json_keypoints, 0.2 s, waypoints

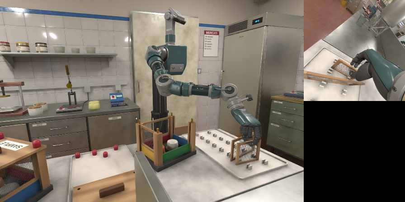R 728 -135 102, 6 -2 -100, 96 -29 6, 15, tips 15 32 125, 24 62 125, 6 62 126, -10 40 66, -21 40 59. Base. Camera 1026 -809 406, -82 53 -19, 55 84 -2
{"arm": {"points": [720.7, -132.3, 221.4, 711.0, -129.5, 100.5, 744.8, -139.7, 102.8], "thumb": [14.7, 31.7, 124.7], "index": [23.9, 62.0, 125.3], "middle": [5.9, 62.2, 125.7], "ring": [-10.0, 40.2, 65.8], "little": [-21.3, 39.6, 59.1]}, "base": [0.0, 0.0, 0.000]}

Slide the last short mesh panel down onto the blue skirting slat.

{"arm": {"points": [720.6, -132.6, 221.6, 715.5, -131.1, 101.0, 740.1, -138.5, 102.7], "thumb": [14.7, 37.7, 124.7], "index": [23.9, 57.0, 125.3], "middle": [5.9, 56.2, 125.7], "ring": [-10.0, 40.3, 65.5], "little": [-21.0, 39.6, 59.1]}}
